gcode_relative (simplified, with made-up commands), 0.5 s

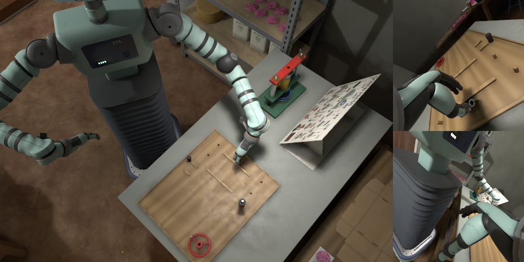R 312 -200 286, -27 0 -96, -25 97 7, 81, tips 13 -10 103, 18 89 104, 3 90 105. L 468 398 72, 0 0 -100, -61 79 0, 34, tips 12 -16 104, 18 -62 105, 3 -63 106. Base. Camera 976 129 1447, -44 8 -89, 28 96 -6

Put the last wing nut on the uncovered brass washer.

T2 G91 G1 X4.5 Y1.5 Z-18.6 A0.2 B0.0 C-0.2 S28.3
T2 M100 (thumb) 1.2 -2.6 -0.4
T2 M100 (index) 0.1 2.3 -0.2
T2 M100 (middle) 0.0 2.9 -0.5
